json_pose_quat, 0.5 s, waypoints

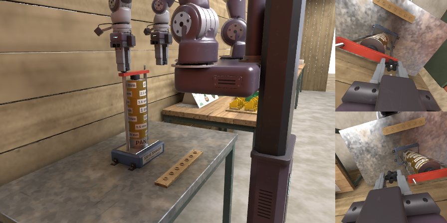R 337 -83 1160, -1 0 -100, 3 100 0, 33. L 380 118 1148, 0 0 -100, -24 97 0, 33. Base. Camera -234 829 1210, 50 -83 -24, -86 -51 -2
{"right": {"position": [0.337, -0.083, 1.160], "rotation": [0.004, -0.015, -1.000, 0.001], "gripper": 0.033}, "left": {"position": [0.380, 0.118, 1.148], "rotation": [0.001, 0.120, -0.993, 0.002], "gripper": 0.033}, "base": [0.000, 0.000, 0.000]}

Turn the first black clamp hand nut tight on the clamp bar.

{"right": {"position": [0.338, -0.083, 1.160], "gripper": 0.022}, "left": {"position": [0.379, 0.119, 1.149], "rotation": [0.003, 0.120, -0.993, -0.002], "gripper": 0.047}}
